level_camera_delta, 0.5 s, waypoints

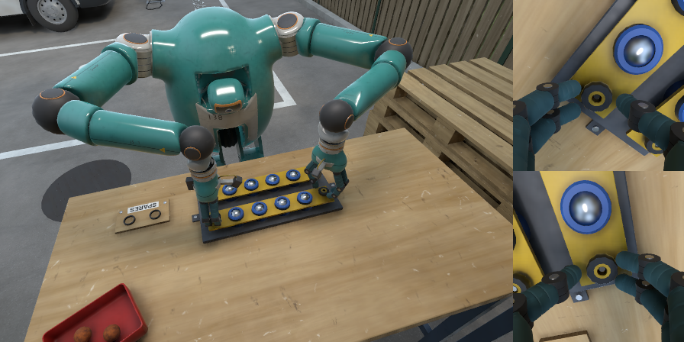R -141 581 444, 0 100 0, 5 0 -100, 30, tips 0 -24 145, 12 24 146, -12 23 146. L 157 580 518, 0 100 1, -79 0 61, 31, tips 0 25 145, 12 -24 147, -12 -24 147. Base. Camera 1493, -4 70 71, 100 5 0

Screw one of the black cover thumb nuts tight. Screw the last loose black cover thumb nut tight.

R497500498501363500501t500500500i500500500m500501500 L500501497500362500499t500500500i500500500m500500500 B500500500
